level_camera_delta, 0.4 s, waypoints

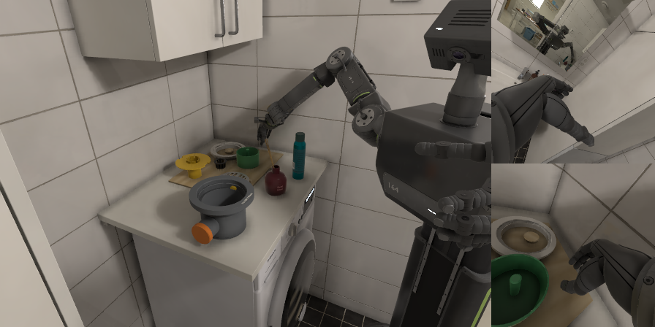R 50 547 1268, -22 98 4, -14 -7 99, 32, tips 12 17 104, 18 62 105, 3 61 105, -10 62 102, -23 64 92. L 171 145 245, -95 12 28, 27 -9 96, 81, tips 13 10 103, 18 -89 104, 3 -89 105, -11 -90 102, -24 -88 86. Base. Camera 1538, -1 46 89, 100 3 0

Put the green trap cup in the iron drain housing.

R464490465500501500499t500500501i500500500r500500500l500500500 L500500500 B500500500
